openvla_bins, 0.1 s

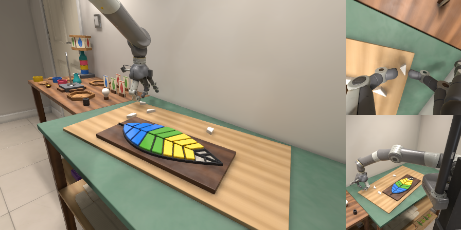R -163 -85 922, -5 90 43, 38 -38 84, 23, tips 0 -25 158, 30 124 157, 0 22 160, -30 124 157. Base. Camera 339, 6 -92 -39

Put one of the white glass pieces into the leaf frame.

128 131 130 128 128 128 39 128 128 128 128 128 128 128 128 128 128 128 128 128 128 128
